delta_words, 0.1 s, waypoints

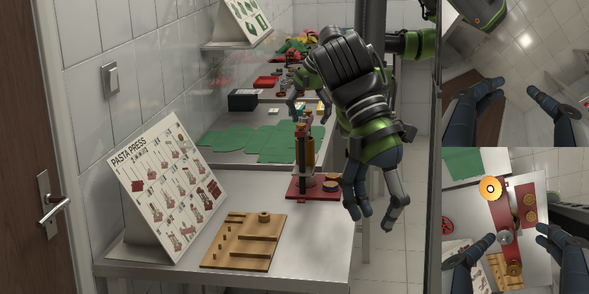R 226 517 1752, 0 100 0, 94 0 -35, 66, tips 0 -42 146, 12 42 147, -12 41 147. L 204 412 856, 0 100 0, 49 0 -87, 36, tips 0 27 145, 12 -26 146, -12 -26 147. Base. Camera 1522, -2 32 95, 100 7 0

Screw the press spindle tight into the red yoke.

R left 14 away 6 ccw 5 close 27t500514500i500486500m500487500 L left 1 near 1 close 1t500499500i500500500m500500500 B500500500
